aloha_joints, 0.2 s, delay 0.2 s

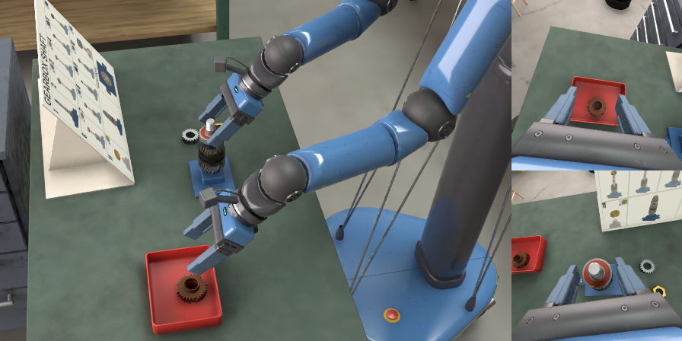R joints -37 14 85 -23 -63 -144, 584 60 150, 67 6 -74, 8 -100 0, 63. L joints 21 17 81 18 -60 153, 663 371 157, 67 -4 -74, -6 -100 0, 68. Torso joints 845. Base. Camera 740 1128 1155, -16 -67 -72, -98 21 3
[0.361, 0.304, 1.412, 0.318, -1.050, 2.662, 0.72, -0.639, 0.238, 1.481, -0.410, -1.097, -2.515, 0.67, 0.845, 0.000, 0.000, 0.000]

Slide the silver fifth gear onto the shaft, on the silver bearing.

[0.361, 0.304, 1.412, 0.318, -1.050, 2.663, 0.72, -0.689, 0.123, 1.713, -0.420, -1.224, -2.513, 0.60, 0.845, 0.000, 0.000, 0.000]
